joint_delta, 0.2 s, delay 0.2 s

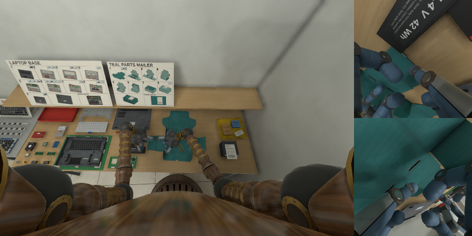R joints -11 -1 -12 74 41 -60 -81, 477 110 33, 3 64 -77, 4 77 64, 15, tips 0 0 179, 34 0 132, 0 34 132, -34 0 132. L joints -10 -4 22 86 17 -86 -106, 483 262 40, -1 -28 -96, 5 96 -28, 14, tips 0 0 179, 34 0 132, 0 -34 132, -34 0 132. Torso joints 661. Base. Head 0 60. Camera 101 1 1108, 50 0 -87, 0 -100 0

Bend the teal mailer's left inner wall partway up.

R500510500467512517481501t500500500i500500501m500500501r500500501 L502512502459496526484501i500500500m500500500r500500501 B500500500 E499500
